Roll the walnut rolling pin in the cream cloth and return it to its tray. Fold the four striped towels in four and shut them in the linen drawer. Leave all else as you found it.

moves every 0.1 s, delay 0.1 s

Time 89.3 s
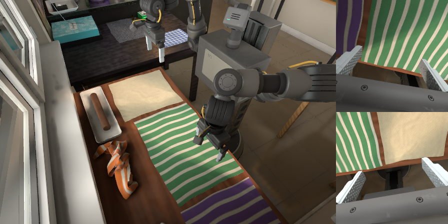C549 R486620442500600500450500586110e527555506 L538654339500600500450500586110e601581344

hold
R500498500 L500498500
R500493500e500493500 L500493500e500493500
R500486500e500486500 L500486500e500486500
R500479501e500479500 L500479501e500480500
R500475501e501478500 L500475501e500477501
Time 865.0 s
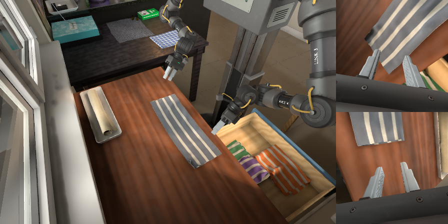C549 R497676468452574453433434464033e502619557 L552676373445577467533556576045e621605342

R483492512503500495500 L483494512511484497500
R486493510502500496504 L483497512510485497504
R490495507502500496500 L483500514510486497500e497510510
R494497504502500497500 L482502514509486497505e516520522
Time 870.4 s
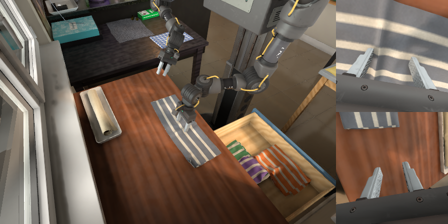C549 R489673474458580457428442461040e489606564 L518697397485598492454500589069e599636415

hold
hold
hold
L501503499500500499495
hold
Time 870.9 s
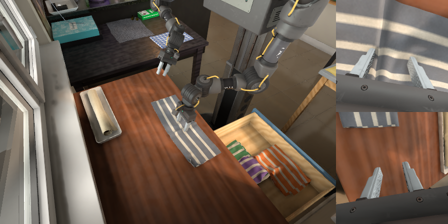C549 R489673474458580457428442461040e489606564 L518697397484598492454500589064e599636415

hold
L500504500500500500500
L500503500500500500494
hold
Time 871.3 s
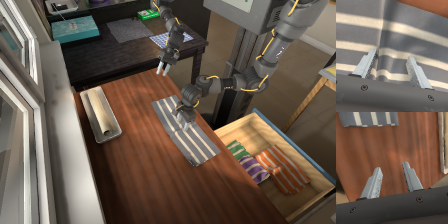C549 R489673474458580457428442461040e489606564 L518697397485599492454500589059e599636415

L501503499
L501504499
L501504499500500500495
L501503499
hold
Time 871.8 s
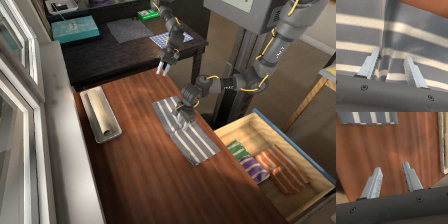C549 R489673474458580457428442461040e489606564 L518697397485599492454500589048e599636415

hold
L501504500500500500495
hold
L501503500
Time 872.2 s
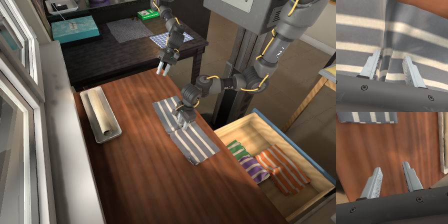C549 R489673474458580457428442461040e489606564 L518697397484598492454500589044e599636415

hold
L501503500500500499495
hold
hold
L501504499
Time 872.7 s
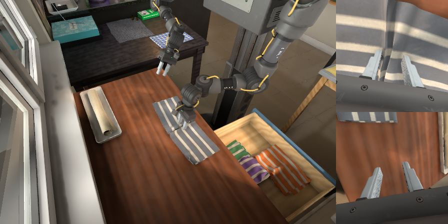C549 R489673474459580457428442461040e489606564 L518697397485599492454500589039e599636415

L501504500500500500494
L501503500
hold
hold
L501504499500499500495
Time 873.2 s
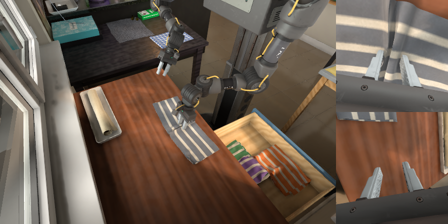C549 R489673474458580457428442461040e489606564 L518697397484598492454500589033e599636415

hold
L501503500
hold
L501503499500500499494
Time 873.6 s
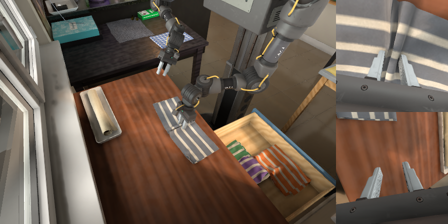C549 R489673474458580457428442461040e489606564 L518697397484598492454500589028e599636415

hold
hold
L500504500
hold
hold
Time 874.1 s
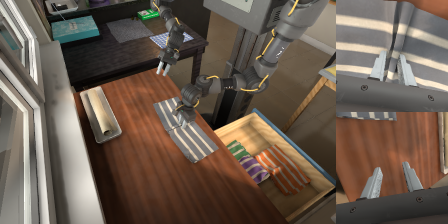C549 R489673474458580457428442461040e489606564 L518697397485599492454500589023e599636415

L501502499500500500493
L501501499500500500490
L501501500500500500490
L501500500500500500497
